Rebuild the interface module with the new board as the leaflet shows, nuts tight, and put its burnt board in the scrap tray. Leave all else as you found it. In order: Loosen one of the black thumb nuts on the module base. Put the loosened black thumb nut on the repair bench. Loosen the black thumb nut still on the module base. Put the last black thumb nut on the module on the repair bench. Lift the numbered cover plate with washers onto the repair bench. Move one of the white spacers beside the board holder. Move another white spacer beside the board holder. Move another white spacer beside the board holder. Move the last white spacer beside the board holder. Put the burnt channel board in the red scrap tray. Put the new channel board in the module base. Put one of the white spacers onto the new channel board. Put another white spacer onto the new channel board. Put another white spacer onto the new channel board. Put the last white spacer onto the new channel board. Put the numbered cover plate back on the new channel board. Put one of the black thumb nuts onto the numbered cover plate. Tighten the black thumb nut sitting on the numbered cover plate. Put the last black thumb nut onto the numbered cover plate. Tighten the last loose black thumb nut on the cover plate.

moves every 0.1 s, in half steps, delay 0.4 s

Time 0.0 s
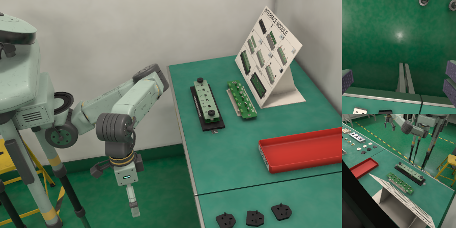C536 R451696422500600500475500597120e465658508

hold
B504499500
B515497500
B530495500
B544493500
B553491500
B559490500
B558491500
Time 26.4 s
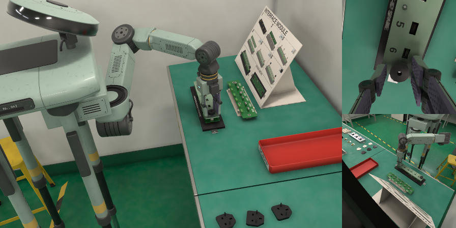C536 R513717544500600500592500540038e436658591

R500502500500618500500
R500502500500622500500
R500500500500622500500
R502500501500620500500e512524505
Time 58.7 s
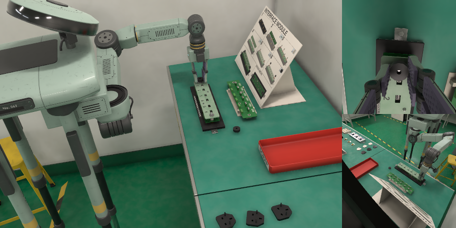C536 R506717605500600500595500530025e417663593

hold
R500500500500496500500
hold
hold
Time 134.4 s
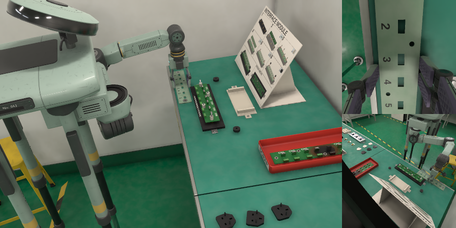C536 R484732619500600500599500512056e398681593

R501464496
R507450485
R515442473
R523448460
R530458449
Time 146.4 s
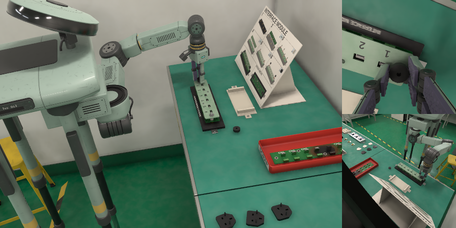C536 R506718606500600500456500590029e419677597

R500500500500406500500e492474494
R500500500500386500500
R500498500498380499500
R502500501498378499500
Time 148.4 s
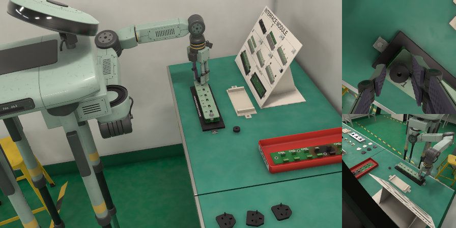C536 R506718606500600500580500440038e417663593

R501500498500378500500
R500500500500376500500e502502501
R500500500500386500482
R500502500498422499500
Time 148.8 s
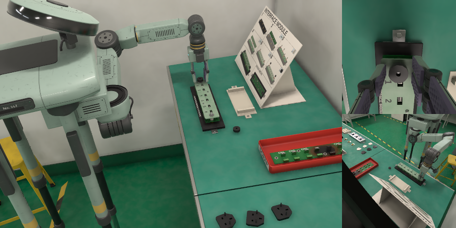C536 R506718606500600500597500524038e417663593

R500500500500466500500
R500500500500532500500
R502500501500590500500e501530511
R502500501500618500500
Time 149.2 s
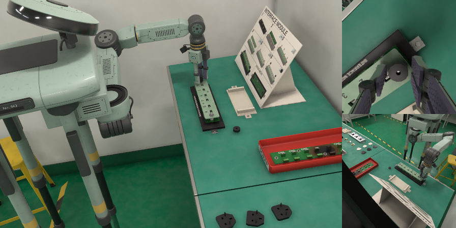C536 R506718606500600500546500589034e417662593

R500498503500622500500
R500498503500620500492
R500498503500620500500
R502498504500620500500
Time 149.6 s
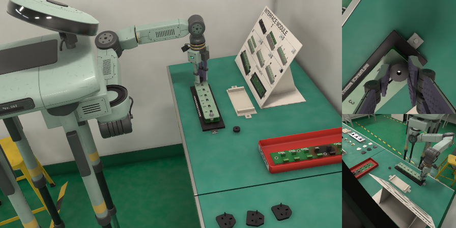C536 R506718605500600500573500568025e417664593

R502498504500624500500
R503498503501624498500e503510503
R503498503501624498500e500500500
R503498503501622498500
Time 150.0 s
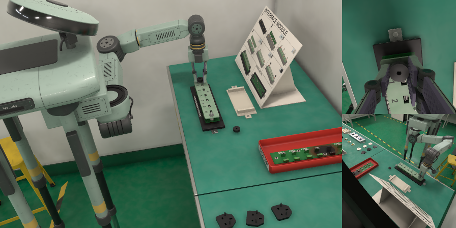C536 R506718605500600500599500486025e417670595

R505498504500624500500e500500500
R505498504498624499500e501492498
R505498504500622497500
R504498501500620497500e502504501
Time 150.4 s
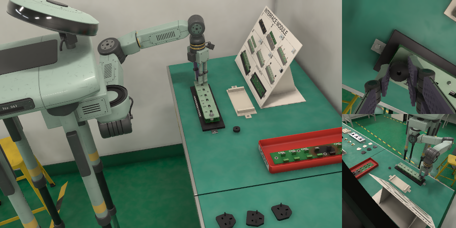C536 R506718605499600500551500414025e418673596

R504498501498622499500e501494498
R504498501498622499500
R504498501498624499500
R504498501500622500500e501494498
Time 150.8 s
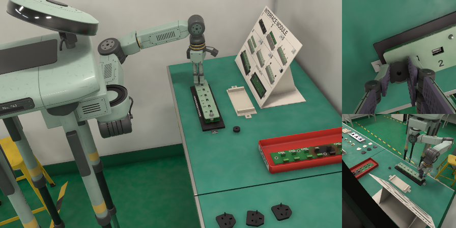C536 R506718606499600500464500407025e418673596

R503498500500624500500
R503498500500622500500e502506501
R503498500500624500500e501492498
R503498500500622500500e500488497
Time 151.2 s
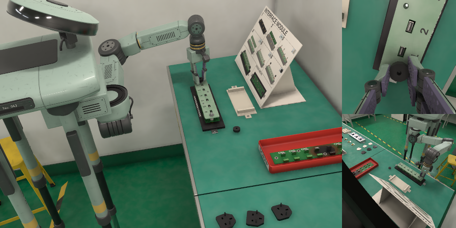C536 R506718606500600500405500470025e418675596

R503498500500616500513
R503498500500580500500
R503498500500544500500
R500500500500518500500
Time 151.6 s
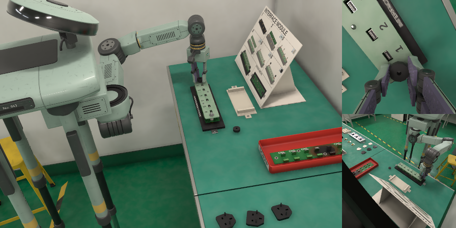C536 R506718606500600500417500556025e418673596

hold
hold
hold
hold
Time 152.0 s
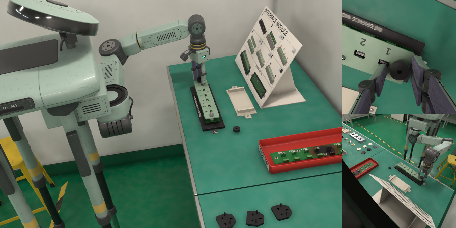C536 R507718606500600500454500589038e418675596

hold
R500498500500450500500
R500498500500400500500
R500500500500382500500
R500502500500378500500
R500500500500378500500
R499500502500378500500
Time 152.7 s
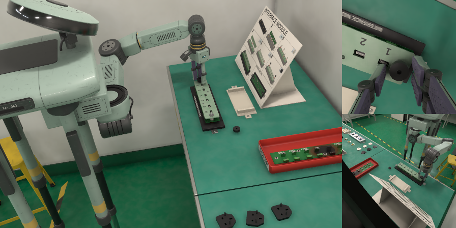C536 R507718606500600500443500582038e418674596

R499498502500380500500e495464488
R500500500500380500500
R500498500500380500500e497488495
R500500500501380498500e496500499
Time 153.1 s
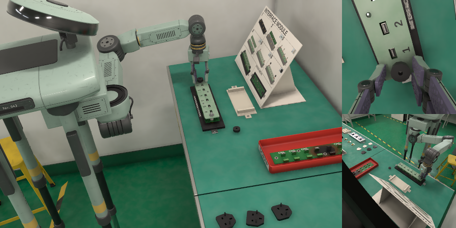C536 R507718606500600500400500507038e418669595

R500500500501378498500
R500500500500378500500e500500500
R500500500498378499500
R500502500498380499500e497508503
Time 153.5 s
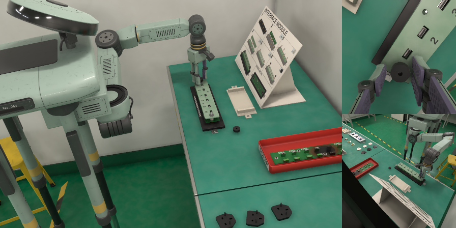C536 R506718606499600500431500427038e417663593

R497498500500378500500e499502502
R500500500500380500500e500506503
R500500500500378500500e502502501
R501500498500378500500
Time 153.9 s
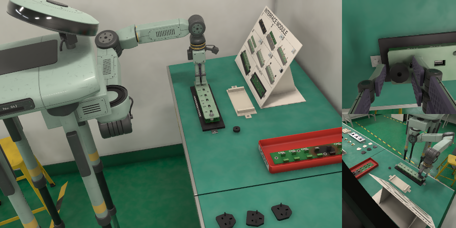C536 R507718606500600500514500401038e417662592

R500500500500380500500e500500500
R498500499500380500500
R498502499500382500500e499506502
R500498500500380500500e502504501
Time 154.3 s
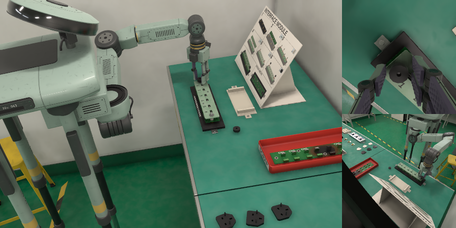C536 R506718606500600500587500450038e417663593

R501500498498380499500
R501500498500386500482
R500500500500420500500
R500500500500466500500e500514506
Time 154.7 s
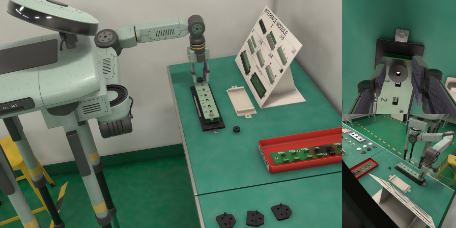C536 R506718606500600501593500536038e417662593

R499500502500534500500e500546518
R500500503500590500500
R500500503500616500500
R502500504500624500500e502520507
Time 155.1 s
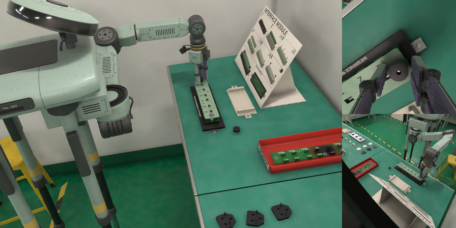C536 R506718606500600501542499591032e417658591

R502500504500622500490
R502500504500624500500
R502500504500624500500
R503500503500624500500
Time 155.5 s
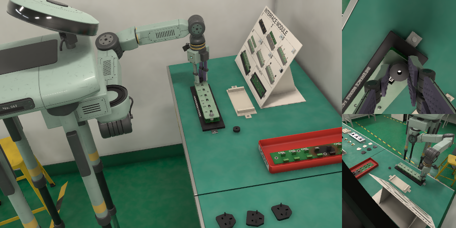C536 R506718605500600500580500560026e417666594

R505500504501624498500
R505500504501622498500e503510503
R505500504501624498500e498496499
R505500504500624497500e500488497
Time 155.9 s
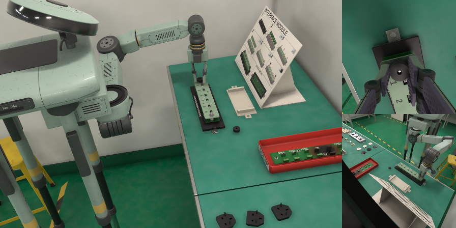C536 R506718605499600500597500475025e417671595

R506500502498624499500
R504500501498624499500
R504500501498622499500e498498499
R504500501498624499500
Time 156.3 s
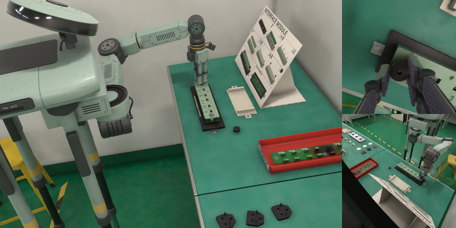C536 R506718606499600500541500409025e418673596

R504500501498622499500
R503500500498626499500e498494499
R503500500498624499500
R503500500500622500500e502504501
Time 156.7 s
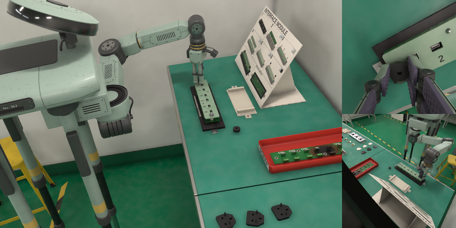C536 R506718606499600500454500411025e418673596

R503500500500622500500e501494498
R503500500500624500500e500490497
R501500498500622500500
R500500500500616500513
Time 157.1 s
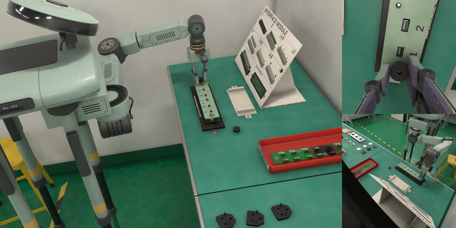C536 R506718606500600500402500481025e418673596

R500500500500582500500
R500500500500544500500
R500500500500516500500
hold
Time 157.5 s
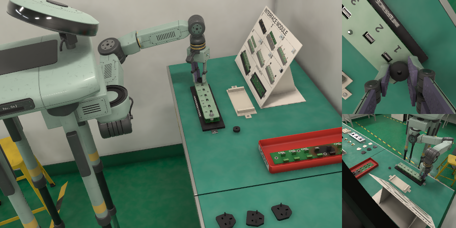C536 R506718606500600500423500564025e418673596

hold
R500500500500450500500
R500500500500400500500
R500500500500380500500
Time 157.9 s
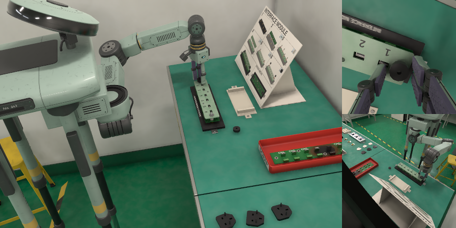C536 R506718606500600500455500589038e418676597

R502500501500380500500
R502500501500380500500
R500500500500380500500e495466491
R499500502500378500500
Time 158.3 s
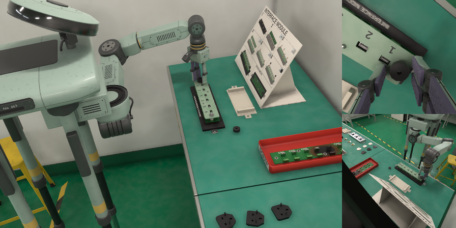C536 R506718606500600500427500568038e418674596

R499498502500378500500
R500500500500378500500
R500500500501378498500e495492496
R500500500501378498500
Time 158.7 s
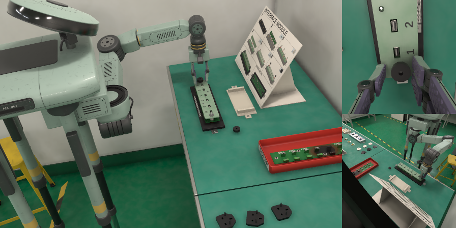C536 R507718606500600500401500486038e418668595

R497500500498378499500e497504500
R498498499500378500500e499506502
R500500500500382500500
R500500500500382500500e500500500
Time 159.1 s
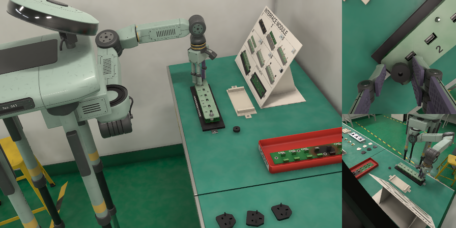C536 R507718606500600500449500414038e417663593

R500500500500380500500
R500500500500378500500e500506503
R500500500500378500500e500506503
R498502499500380500500e499504502
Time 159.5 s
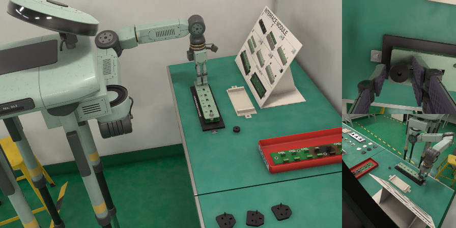C536 R506718606500600500536500407038e417662592

R500500500500380500500e500502500
R501498498500378500500
R501500498500378500500e502502501
R500500500500380500500e499502502
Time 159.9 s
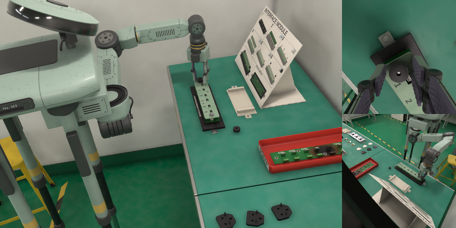C536 R506718606500600500595500470038e417663593

R500502500500386500482
R500500500500418500500
hold
R500500500500534500500
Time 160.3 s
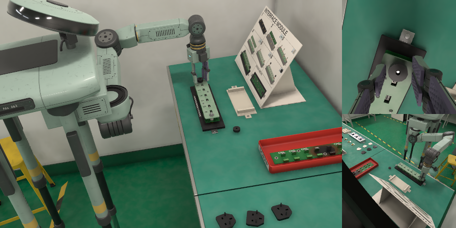C536 R506718606500600500583500555038e417663593

R499500502500590500500
R499500502500618500500
R500500503500622500500e501540514
R500500503500622500490
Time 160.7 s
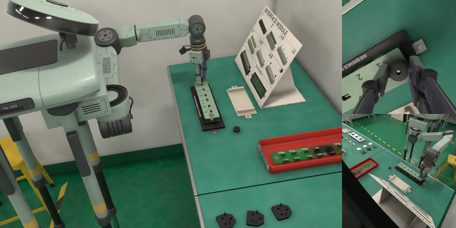C536 R506718605500600500539500592027e417660592

R500500503500624500500
R502500504500624500500
R502500504500620500500
R502500504501622498500
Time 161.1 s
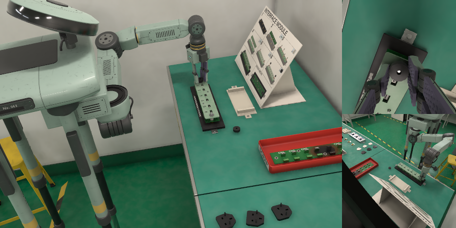C536 R506718605500600500591500541026e417666594

R505500504501622498500e500502500
R505500504501624498500
R505500504500620497500
R503500503498622499500e498494499
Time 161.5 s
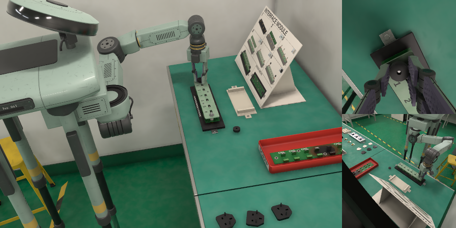C536 R506718605499600500589500454026e418672596

R503500503500624500500
R503500503501620498500e502504501
R503500503501620498500e499506502
R503500503501624498500e501492498
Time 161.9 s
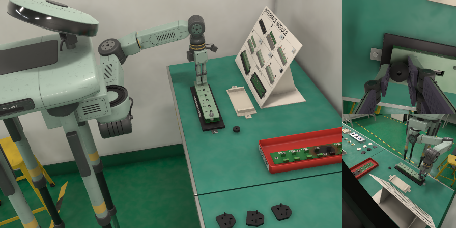C536 R506718606500600500520500402025e418674596

R503500503500622497500
R503500503500620497500e499508502
R503500503500622500500e500490497
R503500503501622498500
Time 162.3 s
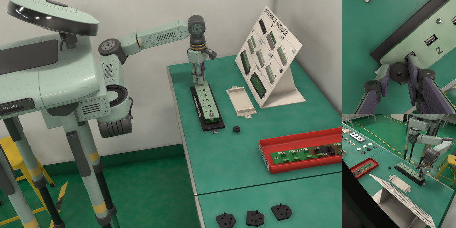C536 R506718606499600500435499424025e418674596

R503500503501622498500
R504500501501622498500e503496500
R504500501500614500513e495486496
R504500501500580500500
